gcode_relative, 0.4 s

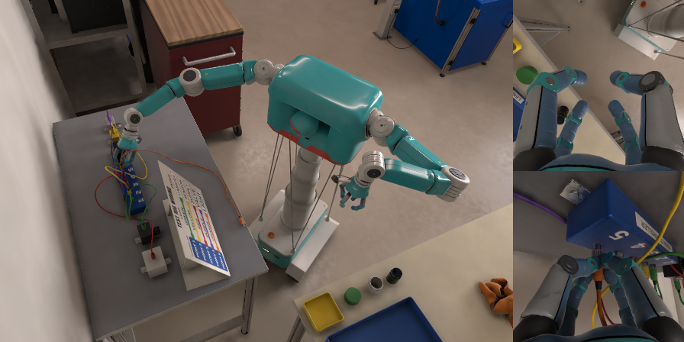R 632 -582 74, 62 17 -76, 34 82 46, 4, tips 0 -3 121, 5 0 124, 0 15 121, -15 0 122. L 344 308 271, 6 -11 -99, -29 -95 9, 39, tips 0 26 123, 26 0 123, 0 -26 123, -26 0 123. Base. Camera 1212 445 1419, -53 -32 -78, -58 81 6

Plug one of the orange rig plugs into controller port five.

T1 G91 G1 X-2.6 Y-0.4 Z1.1 A0.0 B0.0 C0.0 S0.0
T1 M100 (thumb) 0.0 -6.8 9.8
T1 M100 (index) 6.8 0.0 16.8
T1 M100 (middle) 0.0 7.9 13.0
T1 M100 (ring) -8.9 0.0 13.0
T2 G91 G1 X0.0 Y0.0 Z0.0 A0.0 B0.0 C0.0 S39.1
